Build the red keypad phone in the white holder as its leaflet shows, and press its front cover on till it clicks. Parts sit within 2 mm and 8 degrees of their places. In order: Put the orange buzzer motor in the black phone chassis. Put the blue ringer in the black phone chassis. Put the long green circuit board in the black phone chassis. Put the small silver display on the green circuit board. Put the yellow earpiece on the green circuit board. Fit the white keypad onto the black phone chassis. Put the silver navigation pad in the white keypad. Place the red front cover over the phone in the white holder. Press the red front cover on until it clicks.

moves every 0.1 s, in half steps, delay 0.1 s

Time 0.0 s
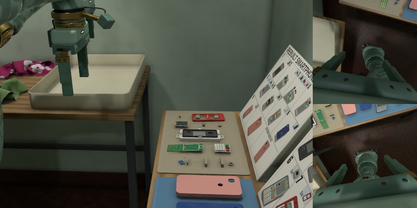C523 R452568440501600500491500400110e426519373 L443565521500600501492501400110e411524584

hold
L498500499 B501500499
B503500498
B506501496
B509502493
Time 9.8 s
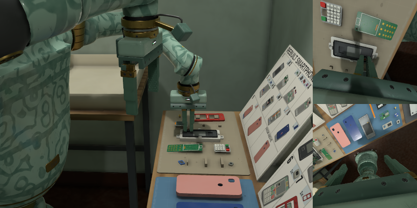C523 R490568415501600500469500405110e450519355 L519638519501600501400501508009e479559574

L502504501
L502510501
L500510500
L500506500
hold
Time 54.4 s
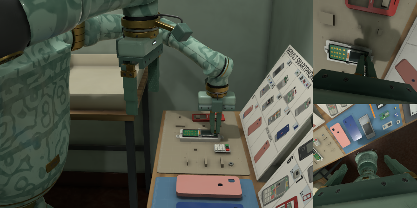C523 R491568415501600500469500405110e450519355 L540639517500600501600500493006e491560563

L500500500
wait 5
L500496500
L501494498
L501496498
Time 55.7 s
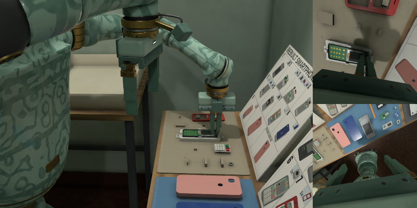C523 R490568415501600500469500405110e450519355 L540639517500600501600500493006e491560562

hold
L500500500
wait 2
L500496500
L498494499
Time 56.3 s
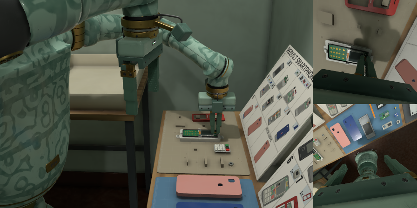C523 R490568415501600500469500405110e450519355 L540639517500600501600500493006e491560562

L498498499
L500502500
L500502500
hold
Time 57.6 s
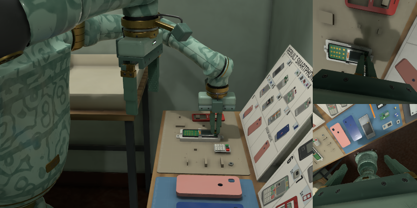C523 R490568415501600500469500405110e450519355 L540639516500600501600500493006e491560562

L500502500
hold
L497502501
L497500501
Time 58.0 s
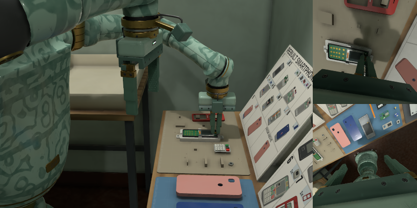C523 R490568415501600500469500405110e450519355 L541639516500600501600500492006e491560562

hold
hold
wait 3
L500500500500500500510
L500500500500500500504
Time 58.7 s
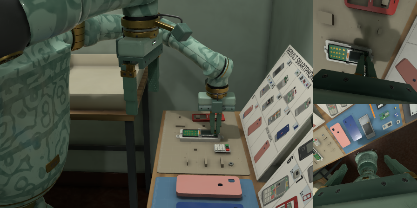C523 R490568415501600500469500405110e450519355 L540639516500600501600500492007e491561562

L500496500
L500488500
L498482499
L497480501
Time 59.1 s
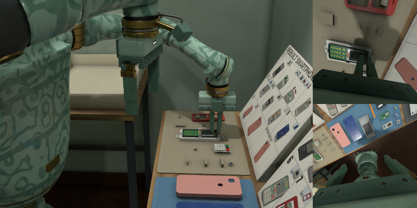C523 R491568415501600500469500405110e450519355 L541637516500600501600500492010e491560562

L499486502
L500494500
hold
hold
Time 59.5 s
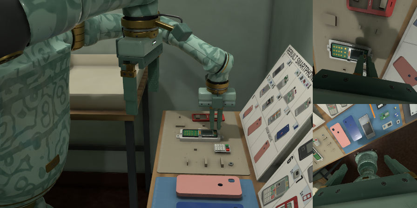C523 R490568415501600500469500405110e450519355 L540635516500600501600500492010e491559563

hold
L500496488500522500533
L501492478500546500500
L500494472500558500500
L500496472500560500500
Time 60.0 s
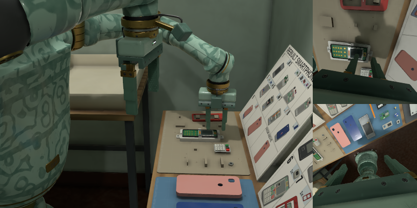C523 R490568415501600500469500405110e450519355 L541635514500600501597500476043e492559562

L500498472500562500500
L501498470498562499500
L502500469498562499500
L501500470500562500500
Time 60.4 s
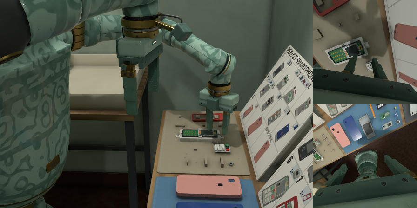C523 R490568415501600500469500405110e450519355 L541634508501600501576500435043e494561559

L501500470500562500500
L501500470500562500500e514500480
L501500470500560500500
L501500470500560500500
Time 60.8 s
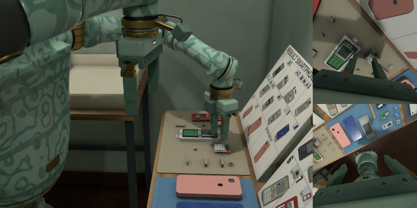C523 R490568415501600500469500405110e450519355 L541635501500600501538501408043e497562554

L500504475500558500500
L500506479500550500500
L500504488500530500500
L500502496
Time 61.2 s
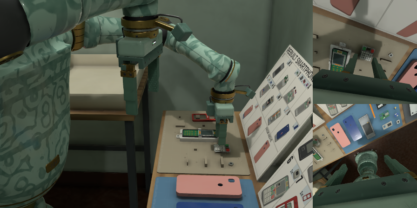C523 R490568415501600500469500405110e450519355 L542635496500600501497501400043e499564550

hold
hold
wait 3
L500508500
L500518500
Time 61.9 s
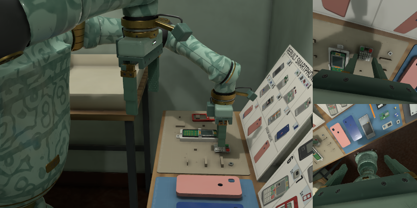C523 R490568415501600500469500405110e450519355 L542636495500600501493501400043e499564550

L500520500
L500516500
L497512501
L497506501
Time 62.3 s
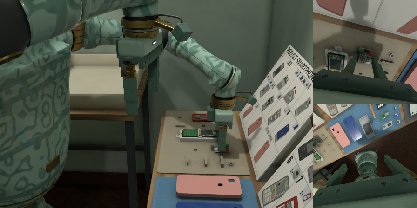C523 R490568415501600500469500405110e450519355 L542640495500600501493501400043e499566549

L500502500
hold
hold
hold
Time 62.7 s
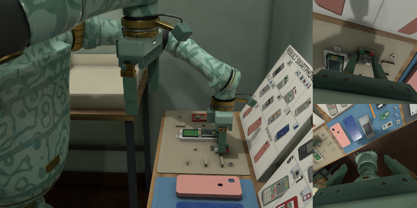C523 R490568415501600500469500405110e450519355 L542641495500600501493501400043e499567549

hold
L498498499501500498497
L498498499501500498496
hold
L499500502500500500497
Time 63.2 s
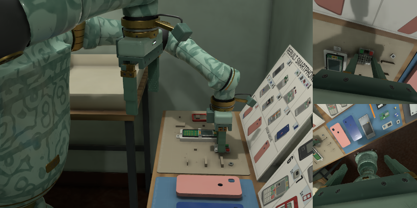C523 R490568415501600500469500405110e450519355 L542641495501600501493501400039e499567549

hold
L500498500500500500497
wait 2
L497500501500500500496
L497500501500500500509
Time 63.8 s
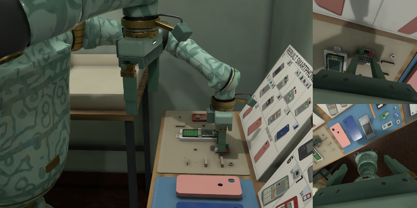C523 R490568415501600500469500405110e450519355 L542641495501600501493501400036e499567549

hold
L500498500
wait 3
L496478502
L490460510
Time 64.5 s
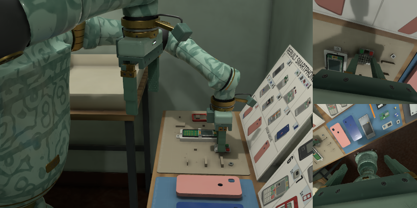C523 R490568415501600500469500405110e450519355 L542641495501600501493501400036e499567549

L469462531
L448476551
L437488563499500502500
L435496566
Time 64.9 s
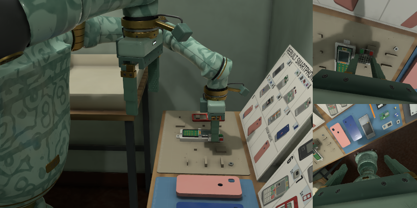C523 R490568415501600500469500405110e450519355 L536634501501600501493501400036e495563557

L437502563
L442508557
L458518541
L475522523
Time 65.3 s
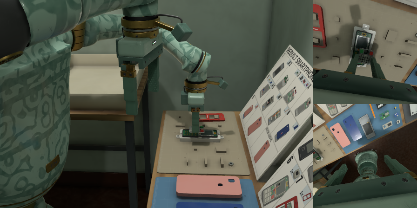C523 R490568415501600500469500405110e450519355 L523634514501600500493501400036e483561571

L490516510500502500500
hold
L499498502500500500500
L498498499
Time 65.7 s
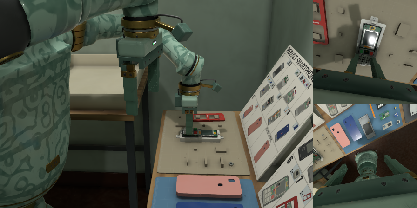C523 R491568415501600500469500405110e450519355 L520637517500600500492500400036e480561573

hold
hold
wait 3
L500504500
L500508500
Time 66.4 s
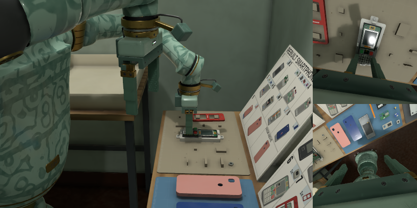C523 R490568415501600500469500405110e450519355 L520637517500600501492501400036e480561573

L500508500
L499506502
hold
hold
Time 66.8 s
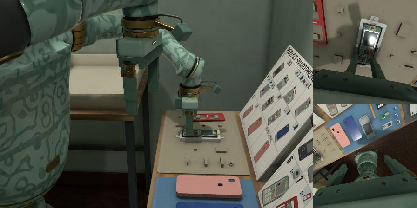C523 R490568415501600500469500405110e450519355 L520639517500600500492501400036e480562573

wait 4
L500502500500500500510
L500502500500500500504
hold
hold
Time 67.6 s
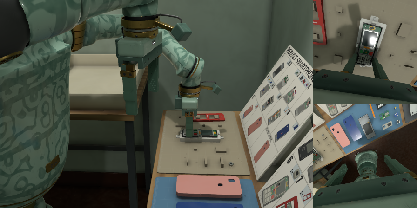C523 R490568415501600500469500405110e450519355 L520639517500600501492501400044e480562573

L499496502
L497490501
L498484499
L501482498
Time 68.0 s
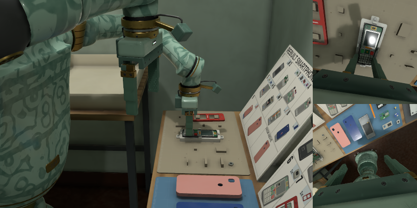C523 R491568415501600500469500405110e450519355 L520638518500600501492501400040e480562573

L500484500
hold
hold
hold
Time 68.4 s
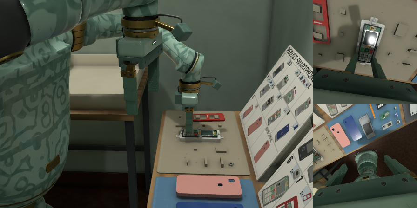C523 R490568415501600500469500405110e450519355 L520635518500600500492501400040e480561574

hold
hold
L499500497
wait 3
L509490484500504500481
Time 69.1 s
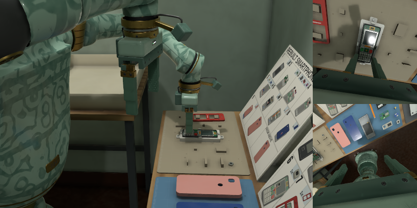C523 R490568415501600500469500405110e450519355 L520635517500600501492501400040e480561573

L523482464500512500500
L538486441500520500500
L548494424500524500500e563504434
L553498415500526500500
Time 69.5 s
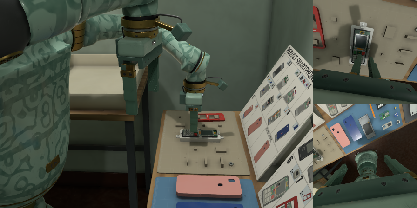C523 R490568415501600500469500405110e450519355 L524633510500600500484500401021e486562568

L552498412501526498500
L552498412499526497500
L553498415498526499500
L551500419500526500500
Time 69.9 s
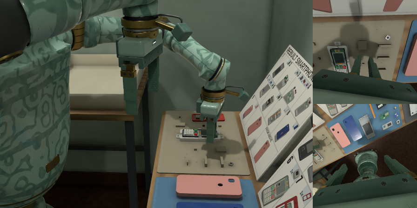C523 R490568415501600500469500405110e450519355 L536633492500600501465501406021e499563551

L546504423499524497500
L534512444499518497500
L522520466499512497500
L511514485
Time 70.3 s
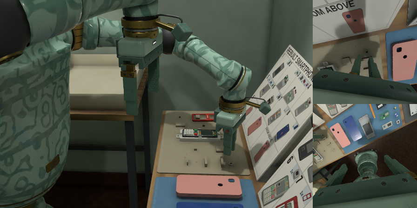C523 R491568415501600500469500405110e450519355 L546634476500600501450501414021e505566533

hold
hold
L497500501500500500500
hold
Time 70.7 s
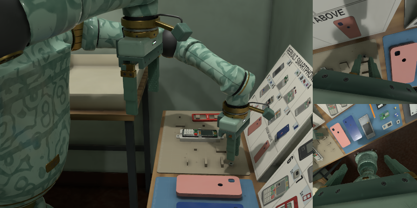C523 R490568415501600500469500405110e450519355 L547636474501600501448501415021e506568531

hold
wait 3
L500510500500506500500
L499522502500510500500
L499524502
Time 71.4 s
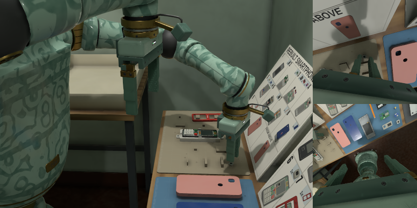C523 R490568415501600500469500405110e450519355 L547638474500600501445501416021e506568531

L500520500
L500514500
L500508500
hold
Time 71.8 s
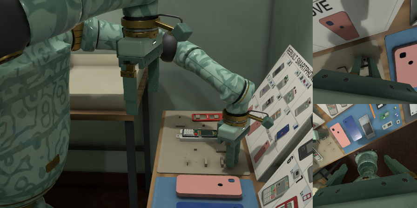C523 R490568415501600500469500405110e450519355 L548642474500600501444501417021e505571530

hold
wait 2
L499498502500500500497
L497498501500500500496
hold
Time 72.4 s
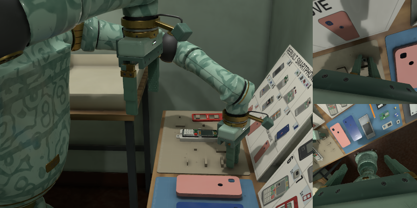C523 R490568415501600500469500405110e450519355 L548642474500600501444501417018e505571530

L500500500500500500497
hold
L498498499500500500497
hold
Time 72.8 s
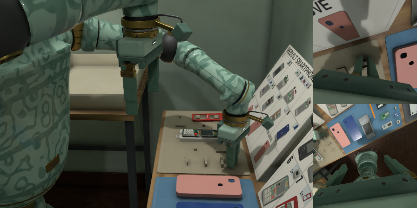C523 R490568415501600500469500405110e450519355 L548643474500600501444501417014e505571530

hold
L499500502500500500496
L500500500500500500509
hold
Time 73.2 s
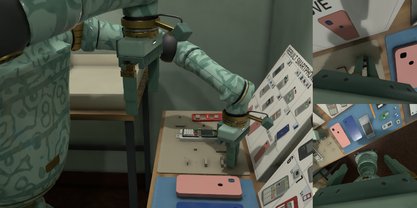C523 R490568415501600500469500405110e450519355 L547642474500600501444501417013e505571530

hold
L499498502
hold
hold
hold
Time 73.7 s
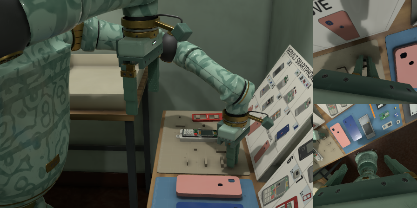C523 R490568415501600500469500405110e450519355 L547642474500600501444501417013e505571530

L498474503500496500500
L493450512500490500500
L479450541500482500500
L462464571500476500500
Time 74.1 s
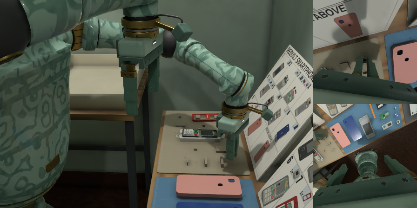C523 R491568415501600500469500405110e450519355 L546636476501600501448501414013e505568532

L454482589499472502500
L453494595499470502500
L453500595499468502500
L454500593501468503500
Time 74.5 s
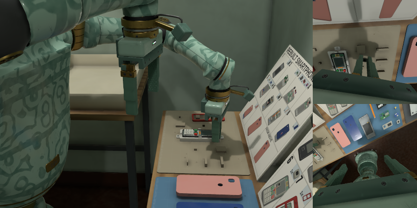C523 R490568415501600500469500405110e450519355 L537632495501600500467500405013e498564551

L452502592501470503500
L456508585501472503500
L466516564500480500500
L480522539500486500500
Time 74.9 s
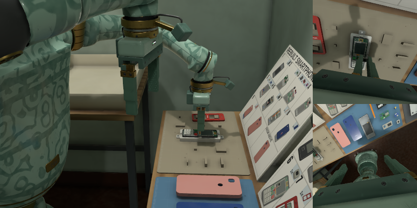C523 R490568415501600500469500405110e450519355 L528634513501600500488500401013e486562567

L490516517
hold
L500500500
hold
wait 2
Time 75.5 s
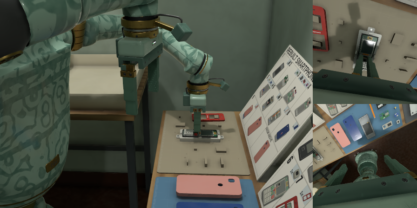C523 R490568415501600500469500405110e450519355 L526636517500600500493500400013e483562571

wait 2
L498504499
L498510499
L499510502
L499506502
hold
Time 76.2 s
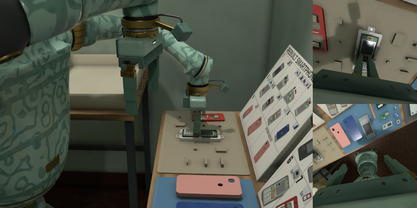C523 R490568415501600500469500405110e450519355 L526638517500600500492500400013e483563571

hold
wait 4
L500500500500500500510
L500500500500500500503
L500496500
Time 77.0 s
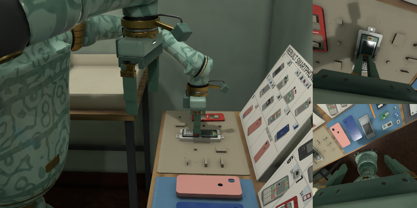C523 R490568415501600500469500405110e450519355 L526638517500600500492500400022e483563571

L498490499
L498482499
L498482499
L500486500
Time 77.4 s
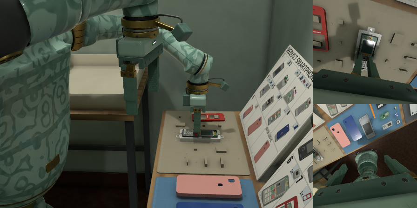C523 R490568415501600500469500405110e450519355 L526636517501600500492500400016e483562571

hold
hold
hold
L509496521500498500540
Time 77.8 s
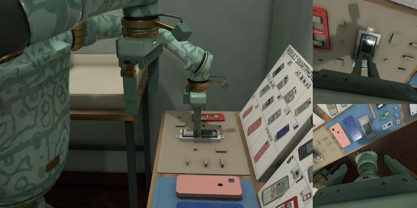C523 R490568415501600500469500405110e450519355 L526635517501600500492500400016e483561571

L519494543500498500540
L531494563500496500539
L537498576500496500500
L541498586502494501500
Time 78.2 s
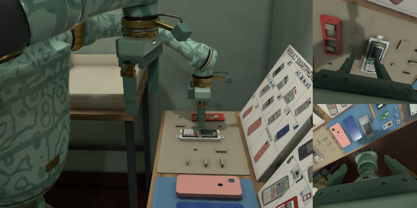C523 R490568415501600500469500405110e450519355 L531634527500600500495500400057e480561573

L541500586
L540502583501496498500
L537504576501494498500e496494502
L527510554
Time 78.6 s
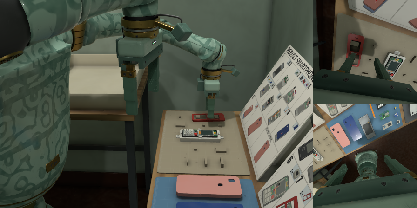C523 R490568415501600500469500405110e450519355 L540634545500600500498500400057e478560575

L516516532
L505514515
L501504505
hold
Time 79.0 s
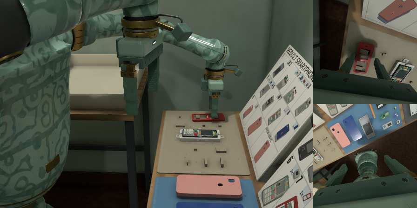C523 R491568415501600500469500405110e450519355 L543637551500600501499501400057e479561574

hold
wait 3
L500510500507498499500
L500520500514498499500
L500522500512500500500
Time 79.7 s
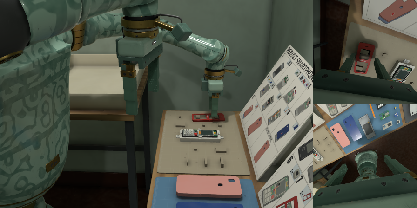C523 R490568415501600500469500405110e450519355 L543638551500600503500503400057e479561574

L499516502
L499510502
L499506502
hold
